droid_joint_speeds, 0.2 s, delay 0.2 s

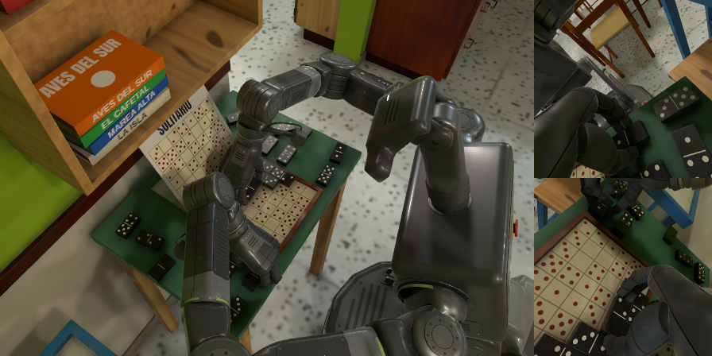R joints 104 27 -62 103 89 -89 -4, 521 -31 31, -4 -18 -98, 21 96 -19, 54, tips 16 12 124, 24 81 125, 7 81 125, -10 42 56, -22 42 51. L joints 126 34 -96 102 131 -110 -121, 438 159 18, 0 0 -100, 97 -24 0, 26, tips 15 -26 125, 24 -67 126, 6 -67 126, -10 -40 66, -22 -39 60. Torso joints 55. Base. Camera 301 473 877, 19 -53 -83, -94 -34 0

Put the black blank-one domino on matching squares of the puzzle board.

[0.00, 0.00, 0.00, 0.00, 0.00, 0.00, 0.00, 0.34, 0.000, -0.013, 0.000, 0.000, 0.019, 0.000, 0.001, 0.024, 0.000, -0.001, 0.001, 0.012, -0.003, -0.003, 0.011, 0.00, 0.00, 0.00, 0.00, 0.00, 0.00, 0.00, 0.89, 0.004, -0.041, -0.004, -0.003, 0.024, -0.008, 0.000, -0.005, -0.008, 0.000, 0.000, 0.000, 0.004, 0.000, -0.005, 0.000, 0.000, 0.000, 0.00]
